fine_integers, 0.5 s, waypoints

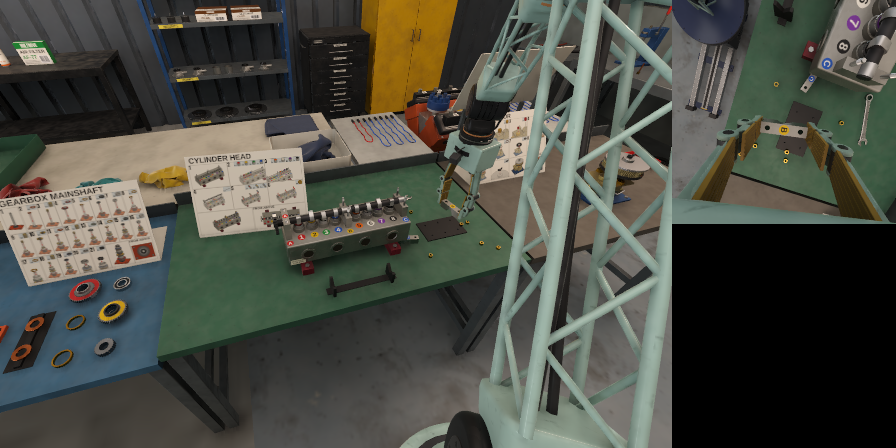R 694 -401 989, 1 -2 -100, 98 22 0, 80. Base. Head -16 43. Camera 60 187 1621, 70 -20 -68, -28 -96 0
69428,-40079,98895,19525,24407,-169,8031,0,0,0,-2786,7526

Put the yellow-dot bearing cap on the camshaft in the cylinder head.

72979,-27502,105187,20607,23688,-44,6960,-2,10,0,-2789,7525
